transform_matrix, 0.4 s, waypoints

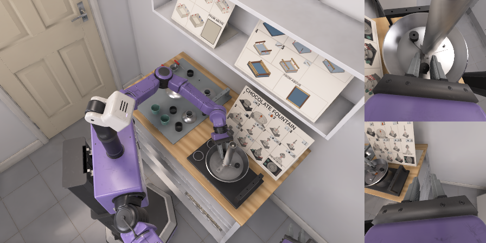R 660 -405 255, 55 64 -54, 76 -65 0, 31. L 534 12 115, 5 -72 -69, -100 -7 0, 28. Base. Camera 199 -490 1325, 12 52 -85, 98 -22 0
right matrix: 0.349 0.761 0.547 0.660 0.407 -0.649 0.643 -0.405 0.844 -0.002 -0.536 0.255; gripper: 0.031
left matrix: 0.048 -0.998 0.045 0.534 -0.693 -0.066 -0.718 0.012 0.720 0.003 -0.694 0.115; gripper: 0.028
base: 0.000 0.000 0.000

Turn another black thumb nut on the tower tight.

right matrix: 0.349 0.761 0.547 0.660 0.408 -0.649 0.643 -0.404 0.844 -0.001 -0.536 0.255
left matrix: 0.047 -0.998 0.046 0.530 -0.691 -0.066 -0.720 0.037 0.721 0.002 -0.692 0.115
